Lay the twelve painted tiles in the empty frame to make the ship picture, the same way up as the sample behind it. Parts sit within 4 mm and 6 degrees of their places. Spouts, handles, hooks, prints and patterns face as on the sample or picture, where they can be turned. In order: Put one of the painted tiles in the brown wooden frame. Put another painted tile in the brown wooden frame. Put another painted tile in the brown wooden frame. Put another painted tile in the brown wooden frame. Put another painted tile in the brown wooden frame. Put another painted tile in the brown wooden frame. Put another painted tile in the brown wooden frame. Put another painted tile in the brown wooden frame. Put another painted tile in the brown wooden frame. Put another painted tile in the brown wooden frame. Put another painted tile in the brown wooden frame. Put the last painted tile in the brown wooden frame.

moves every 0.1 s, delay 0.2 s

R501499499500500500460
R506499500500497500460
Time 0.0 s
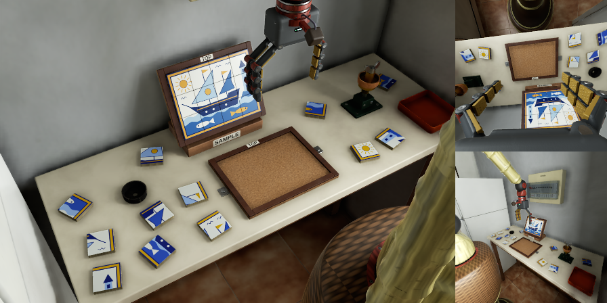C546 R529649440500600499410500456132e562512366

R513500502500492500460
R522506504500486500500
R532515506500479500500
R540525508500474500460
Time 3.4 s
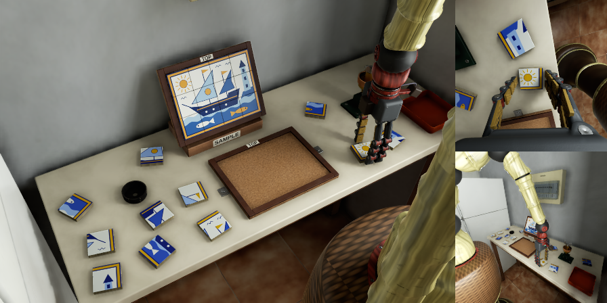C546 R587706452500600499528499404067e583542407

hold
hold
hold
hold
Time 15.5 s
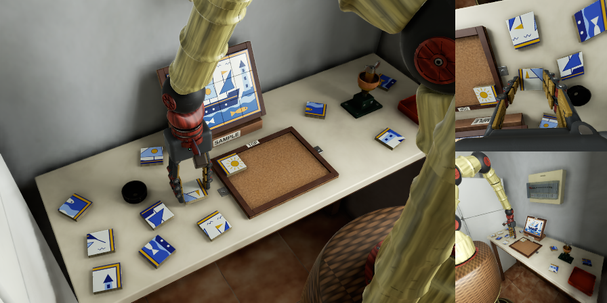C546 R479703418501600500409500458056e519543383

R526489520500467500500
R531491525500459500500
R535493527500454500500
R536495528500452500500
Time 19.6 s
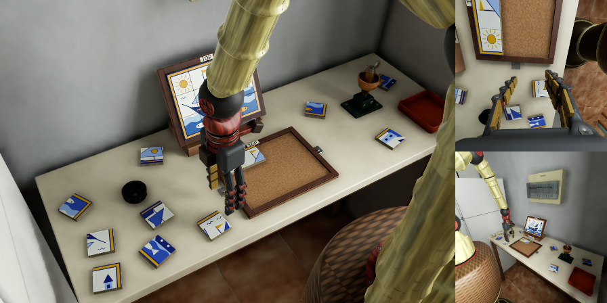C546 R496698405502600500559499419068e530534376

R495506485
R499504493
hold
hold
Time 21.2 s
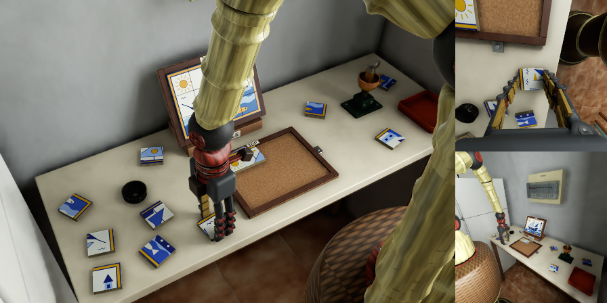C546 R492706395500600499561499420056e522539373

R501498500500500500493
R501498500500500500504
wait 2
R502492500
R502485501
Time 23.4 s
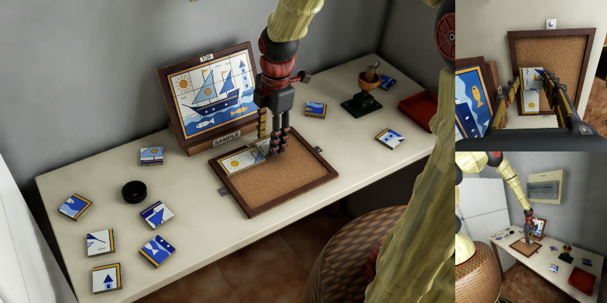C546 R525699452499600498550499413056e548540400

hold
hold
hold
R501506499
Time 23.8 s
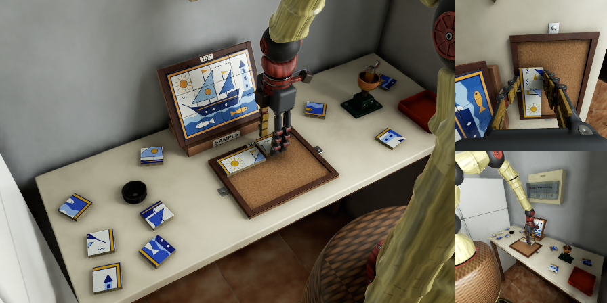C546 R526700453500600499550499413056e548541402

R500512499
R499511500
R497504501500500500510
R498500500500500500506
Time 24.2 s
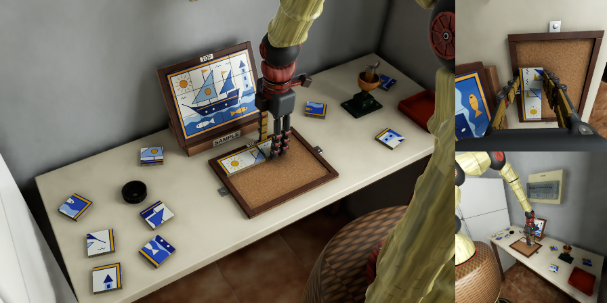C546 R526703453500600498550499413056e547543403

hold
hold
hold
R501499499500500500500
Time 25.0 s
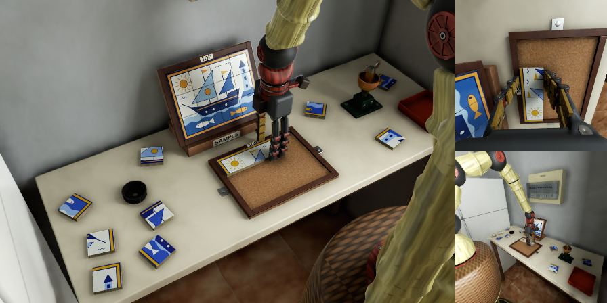C546 R525704453500600499550499413062e547545404

R501492500
R499486499500500500506
R494484493
R487488483500501500500
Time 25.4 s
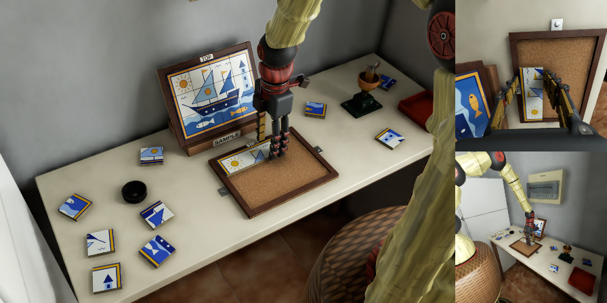C546 R525703453500600499550499413062e547544403

R476491472500503500500
R467492464500504500500
R460494457500504500500
R455495453500504500500
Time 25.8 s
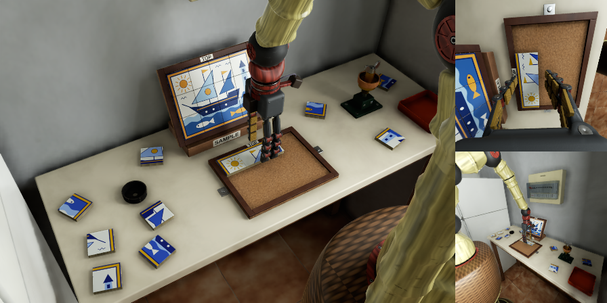C546 R518698445500600499547499412068e544540398

R454497450499504501500
R454497450499504501500
R455498450499505501500
R455499450499505501500
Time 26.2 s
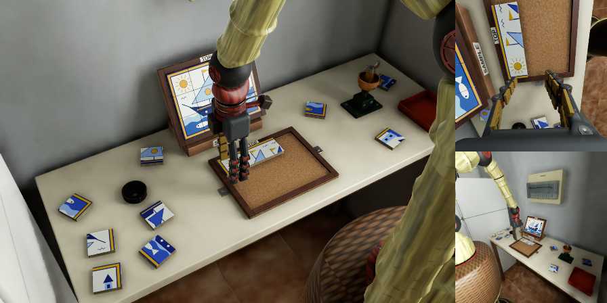C546 R498697426501600500542499409068e534537387

R455500450499504501500
R454501450499504501500
R453501450499504501500
R454502450499505501500
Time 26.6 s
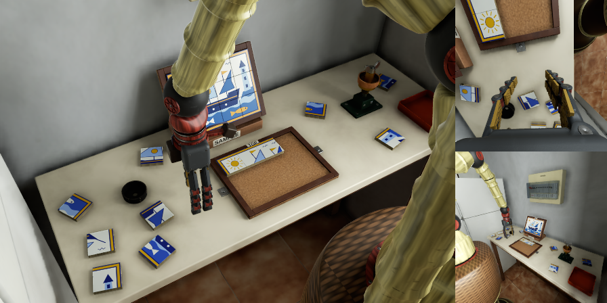C546 R479697405501600500536500407068e523537375

R454502450499505501500
R454502451499504501500
R455503453499504501500
R459504455499504501500
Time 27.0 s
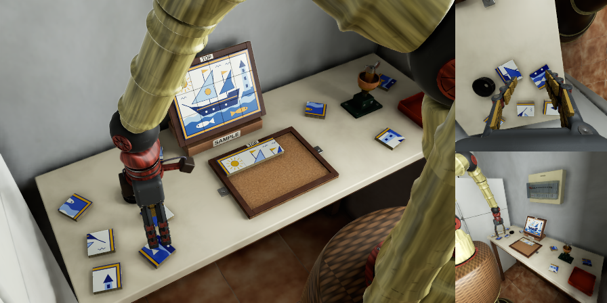C546 R459699384501600500529500404068e511539363

R465504462499503501500
R473503470499503501500
R482503480
R490503489
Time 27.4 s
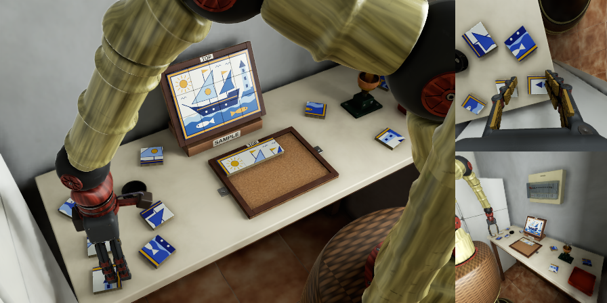C546 R442701367502600500524500403068e501544353

R497501495
hold
hold
hold
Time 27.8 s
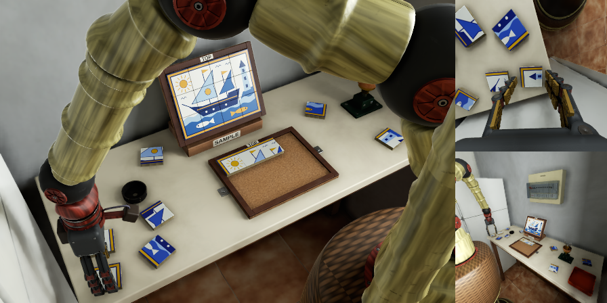C546 R438702363501600500523499403068e498547350

R501505500
R501510500
R501509500
R501503500500501500484
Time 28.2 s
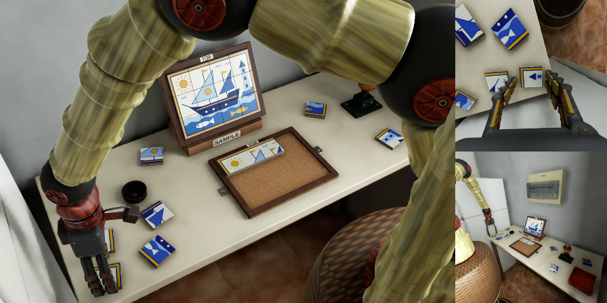C546 R438704363501600499523499403068e498548350

R502500500
R502500499
hold
hold
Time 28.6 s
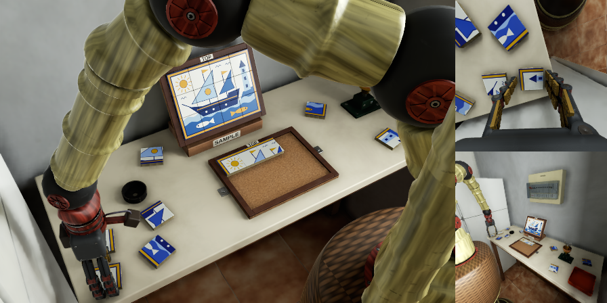C546 R438706363501600499522499402067e496550351

R501498500
hold
hold
R501491500501500500493
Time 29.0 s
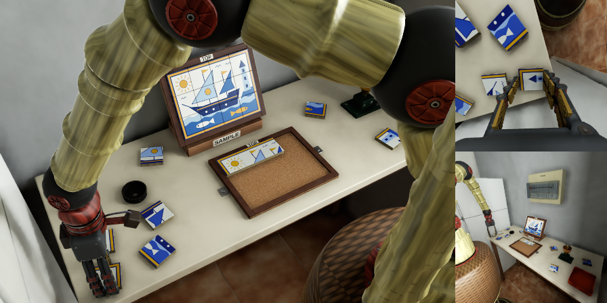C546 R438706363501600499522499402056e496550351

R502485501501499500504
R508483506
R517487514500499500500
R527489525499498500500
R535490534499497500500
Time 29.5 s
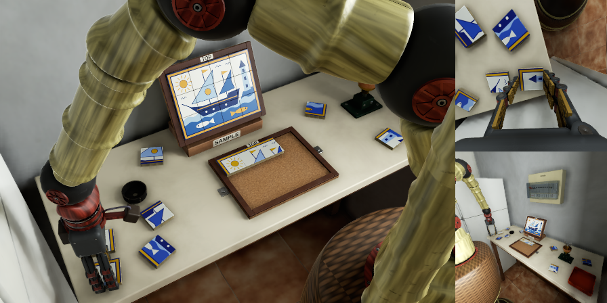C546 R439702364501600500523500403056e498547351

R543492541500497500500
R548493545501496500500
R550494546501496499500
R550494547501496499500
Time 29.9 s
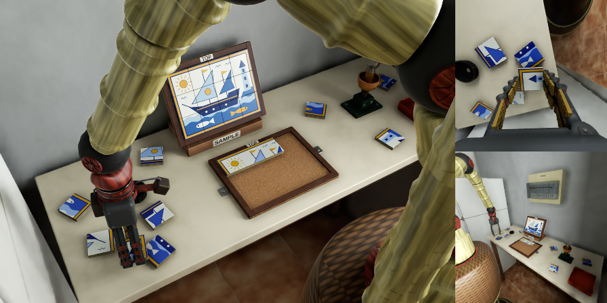C546 R453699378500600499526499404056e507541359

R549495547501496499500
R549496547501496499500
R550497547501496499500
R550497547501496499500
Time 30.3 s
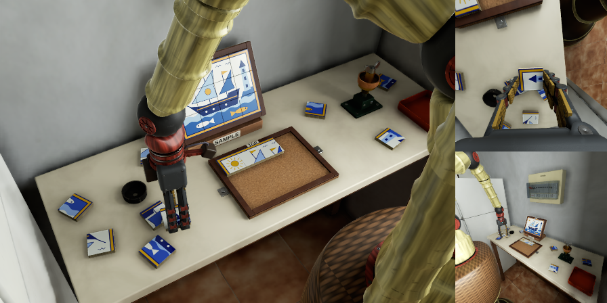C546 R473697397500600499532499405056e519537370

R550498547501496499500
R549499548501496499500
R549499548501496499500
R549499548501496499500
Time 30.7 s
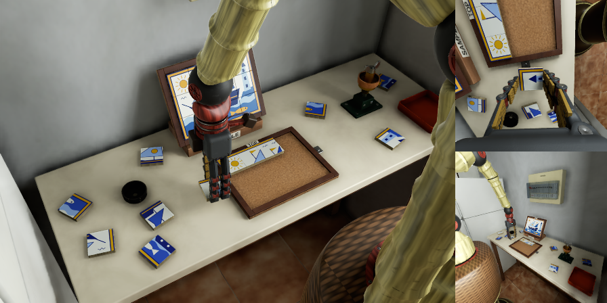C546 R494697417500600499538499407056e530536381

R550500547501496499500
R549500547501496499500
R547500546501496500500
R545501543501496499500
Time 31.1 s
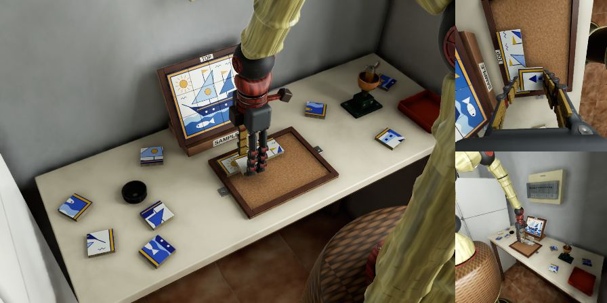C546 R514697437500600498543498410056e542537392

R538502537501497499500
R530502529501498499500
R520502519
R511502511501499499500
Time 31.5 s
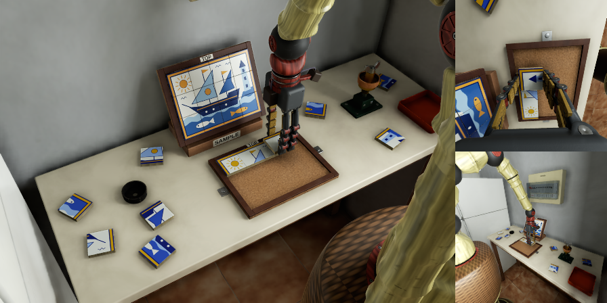C546 R533698454500600498548498412056e552540402

R504501504
R501499501
hold
hold
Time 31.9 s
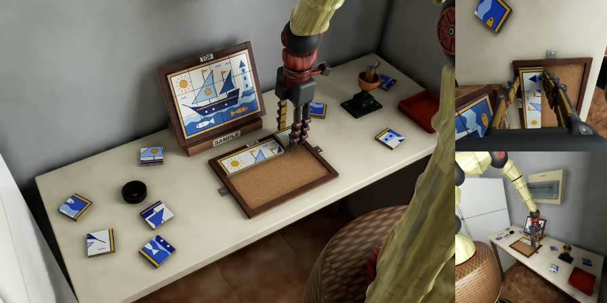C546 R539700460501600499549499413056e555543405

hold
R500498499
hold
R500498499
hold
R500498499
hold
R500499499
R501501499
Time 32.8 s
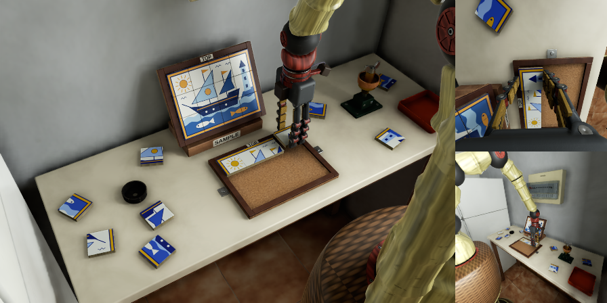C546 R538700460501600499549499413056e555543405

R501503499
R501507499
R500509500
R500506500
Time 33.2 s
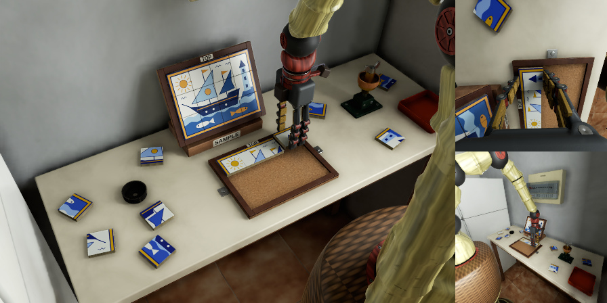C546 R538701460501600499549499413056e554543406

R499502501
hold
hold
R500500500500500500510
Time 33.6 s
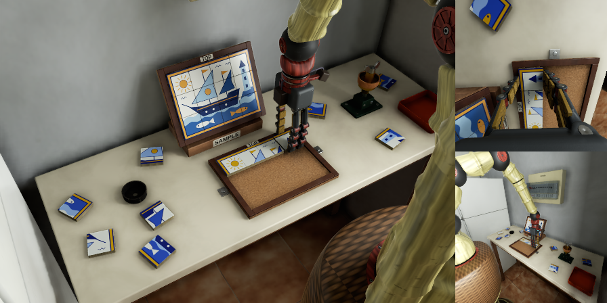C546 R538704460501600499549499413056e554545407

R500500500500500500506
hold
hold
hold
Re498502508
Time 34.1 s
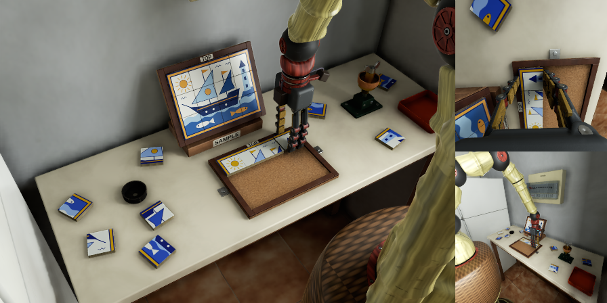C546 R538704460501600499549499413059e554546407

hold
hold
hold
R500492499
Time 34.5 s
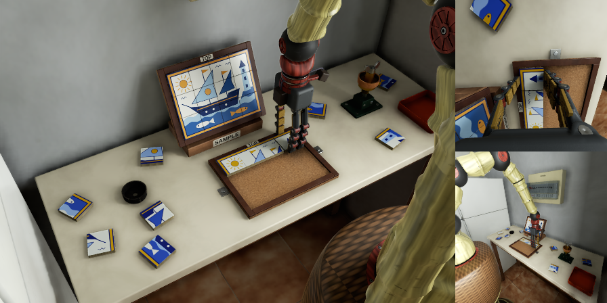C546 R538704461501600499549499413061e554545408

R499486499499499500505
R492483495
R482485489500498500500
R468487483500496500500
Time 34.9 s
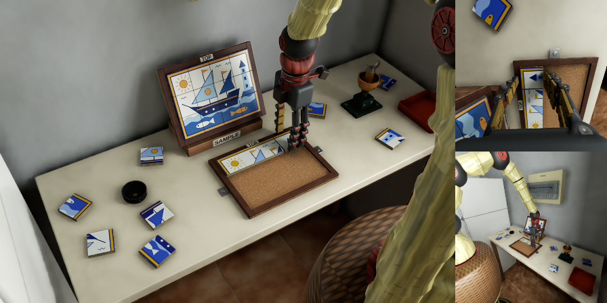C546 R538702461501600499550499413062e554544407

R457488478500494500500
R448489474500493500500
R443489471500492501500
R441490470500492501500
